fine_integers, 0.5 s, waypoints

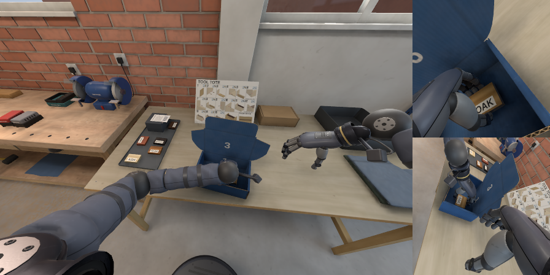R 498 -252 218, 0 0 -100, 33 95 0, 80, tips 15 -1 125, 21 94 126, 4 94 126, -13 95 122, -28 96 107. L 504 -26 20, 0 0 -100, -100 7 0, 47, tips 14 -17 124, 21 -79 125, 4 -80 125, -13 -79 121, -27 -77 110. Base. Head 11 43. Camera 131 16 617, 72 15 -68, 20 -98 0
49770,-25215,21791,5192,30942,-29,7980,1509,-84,12463,2078,9408,12584,350,9385,12556,-1264,9495,12176,-2756,9575,10671,50384,-2603,2004,-21414,22965,-47,4738,1447,-1703,12414,2088,-7928,12550,368,-7953,12511,-1259,-7938,12136,-2706,-7664,10960,0,0,0,1998,7514

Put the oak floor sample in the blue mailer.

49769,-25182,21804,5191,30941,-30,7939,1517,-72,12466,2073,9428,12581,355,9405,12556,-1257,9444,12206,-2795,9528,10690,50390,-2560,1979,-21413,22956,-48,5936,1487,-905,12426,2091,-8523,12557,364,-8627,12525,-1259,-8462,12143,-2704,-8319,10964,-1,0,1,1995,7513
